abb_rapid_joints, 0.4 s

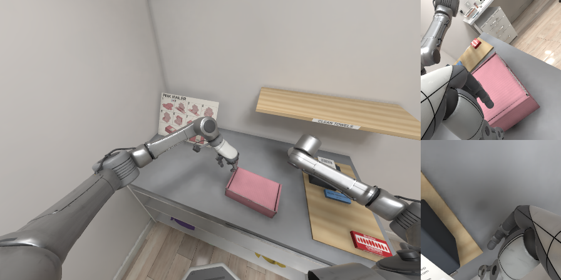R joints 14 61 -29 105 23 -76 -47, 581 -585 97, 25 -87 -42, 42 49 -76, 17, tips 15 28 134, 17 73 135, 7 47 80, -11 44 71. L joints 62 16 -57 72 -88 74 109, 524 -137 141, 9 -6 -99, 57 82 0, 21, tips 14 -25 135, 16 -77 136, 7 -47 81, -11 -44 71. Torso joints 777. Base. Head -7 42. Camera 138 -13 682, 73 -9 -68, -12 -99 0
T_ROB_R: MoveAbsJ [14.0,61.3,-29.4,105.4,23.1,-75.7,-46.7], vmax, fine, tool0;
T_ROB_R: g_MoveTo 16.6;
T_ROB_R: Set_thumb [14.8,27.6,134.2];
T_ROB_R: Set_index [16.7,73.4,135.5];
T_ROB_R: Set_middle [6.7,47.4,80.4];
T_ROB_R: Set_ring [-10.8,43.6,70.9];
T_ROB_L: MoveAbsJ [61.9,16.2,-57.0,71.7,-88.1,74.1,108.8], vmax, fine, tool0;
T_ROB_L: g_MoveTo 21.1;
T_ROB_L: Set_thumb [14.3,-24.6,134.6];
T_ROB_L: Set_index [16.1,-76.9,135.7];
T_ROB_L: Set_middle [6.6,-46.8,80.6];
T_ROB_L: Set_ring [-10.9,-43.6,71.1];
Set_torso [777.3];
Set_base [0.0,0.0,0.0];
Set_head [-6.9,42.3];

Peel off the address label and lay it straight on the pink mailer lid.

T_ROB_R: MoveAbsJ [21.6,55.9,-36.1,91.5,12.9,-82.4,-44.3], vmax, fine, tool0;
T_ROB_R: Set_thumb [15.3,27.5,134.2];
T_ROB_R: Set_index [16.5,73.7,135.5];
T_ROB_R: Set_middle [6.6,47.4,80.0];
T_ROB_R: Set_ring [-10.8,43.5,71.0];
T_ROB_L: MoveAbsJ [61.9,16.2,-57.0,71.8,-88.1,74.1,108.8], vmax, fine, tool0;
T_ROB_L: g_MoveTo 20.9;
T_ROB_L: Set_thumb [14.7,-24.7,134.6];
T_ROB_L: Set_index [16.1,-76.4,136.2];
T_ROB_L: Set_middle [7.2,-47.0,80.0];
T_ROB_L: Set_ring [-10.9,-44.0,71.3];
Set_head [-6.7,42.4];
